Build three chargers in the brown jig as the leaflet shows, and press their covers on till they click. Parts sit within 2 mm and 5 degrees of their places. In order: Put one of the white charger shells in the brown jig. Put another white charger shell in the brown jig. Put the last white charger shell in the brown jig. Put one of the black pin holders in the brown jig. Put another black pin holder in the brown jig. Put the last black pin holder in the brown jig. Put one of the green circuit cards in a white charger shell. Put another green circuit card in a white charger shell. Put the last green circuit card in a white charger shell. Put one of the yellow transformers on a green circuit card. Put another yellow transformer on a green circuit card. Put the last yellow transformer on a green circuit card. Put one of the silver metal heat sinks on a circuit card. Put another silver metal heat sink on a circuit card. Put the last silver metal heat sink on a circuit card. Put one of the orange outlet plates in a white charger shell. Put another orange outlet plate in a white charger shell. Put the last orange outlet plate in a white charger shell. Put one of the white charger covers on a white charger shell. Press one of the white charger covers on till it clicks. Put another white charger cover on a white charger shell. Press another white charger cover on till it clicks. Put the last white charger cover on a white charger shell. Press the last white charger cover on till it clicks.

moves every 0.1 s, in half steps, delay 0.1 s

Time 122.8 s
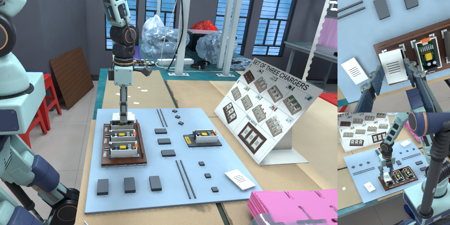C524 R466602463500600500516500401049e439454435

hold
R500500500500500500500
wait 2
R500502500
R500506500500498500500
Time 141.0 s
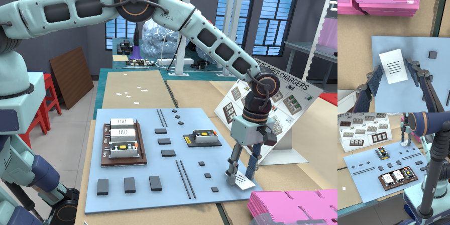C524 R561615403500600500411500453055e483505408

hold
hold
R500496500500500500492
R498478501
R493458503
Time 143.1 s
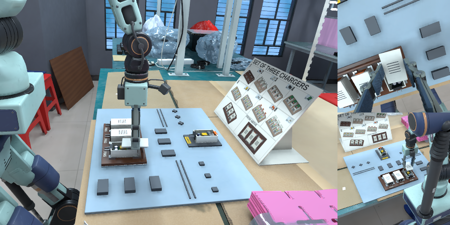C524 R479601421501600499513499401049e443452411

R481510505501496502500
R494504502
hold
hold
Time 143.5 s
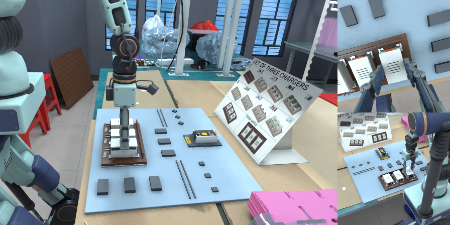C524 R473603423499600499519500402049e443452411

hold
R500502500
R500504500
R500506500
R500506500
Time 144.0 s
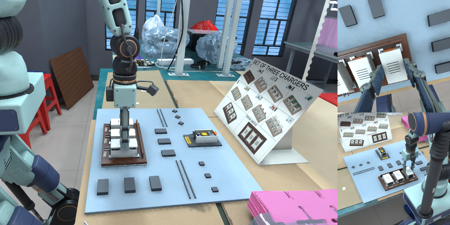C524 R473604423499600500519500402049e443452412

R500506500
R500506500500500500510
R500504500500500500509
hold
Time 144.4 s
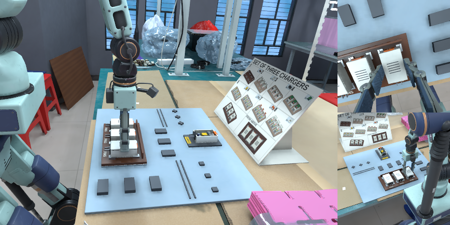C524 R473605423499600499518500402058e445453412

hold
R500498500
R500490500
R500482500
R498484501
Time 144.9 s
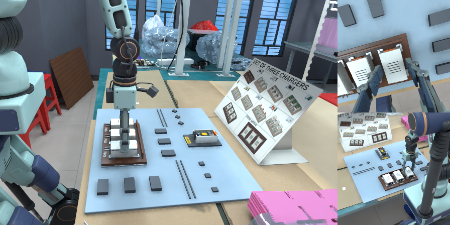C524 R473604423499600499518500402058e444452412

hold
hold
R502500499500500500478
hold
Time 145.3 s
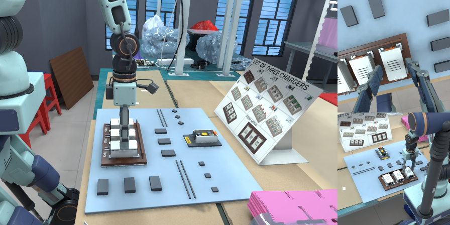C524 R473602423499600500518500402058e442451411

R500500500
hold
hold
R500504500
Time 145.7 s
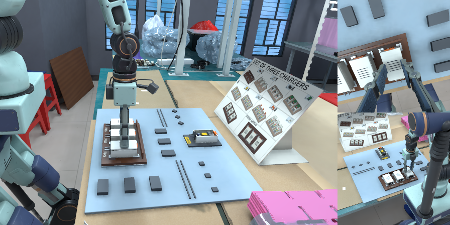C524 R473602423499600500518500402036e442451411

R500510500
R500514500
R500518500
R500524500
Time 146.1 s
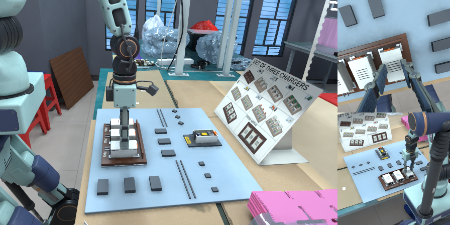C524 R473603423499600499519500402036e443452412

R500530500
R500530500
R500528500
R500514500
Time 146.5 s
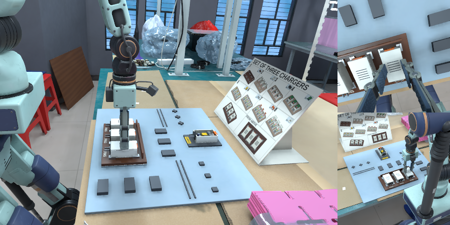C524 R473604423500600499519499402037e444452412

R503502501
hold
hold
hold
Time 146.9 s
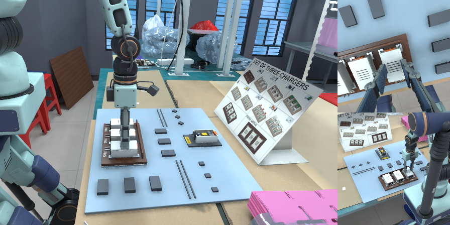C524 R473604423499600499518500402036e443452412

hold
hold
hold
R500500500500500500540
R500482500500500500540
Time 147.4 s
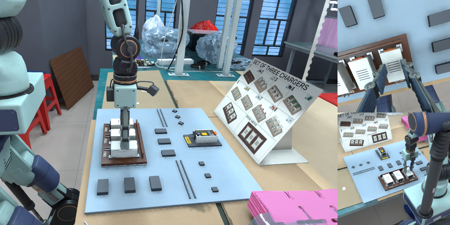C524 R473604423499600499518500402036e443452412

R500458500500500500540
R499432498500500500538
R500418500
R500420500
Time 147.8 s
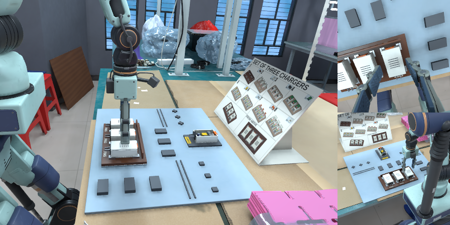C524 R473595423499600499518500402067e435448410

R500432500
R500452500
R500472500
R500488500
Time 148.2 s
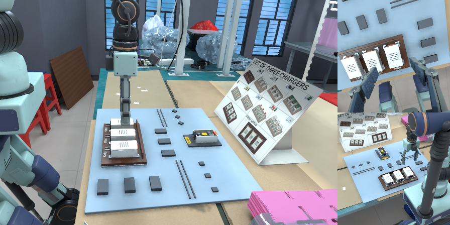C524 R473581423499600500518500402080e421442410

hold
hold
hold
R500500500
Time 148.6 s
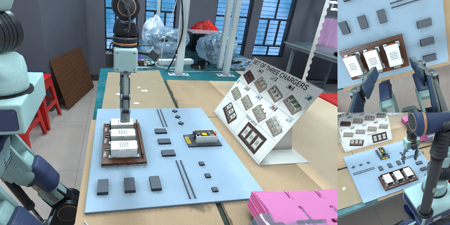C524 R473579423499600500518500402080e419442410

hold
hold
hold
hold
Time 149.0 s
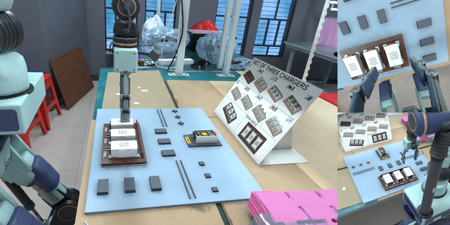C524 R473579423499600500518500402080e419442410

hold
hold
hold
hold
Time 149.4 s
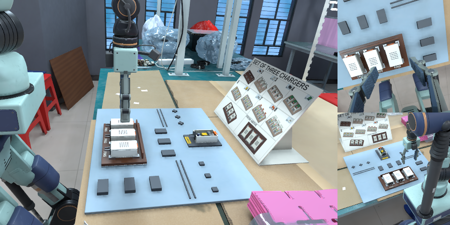C524 R473579423499600500518500402080e419442410

done
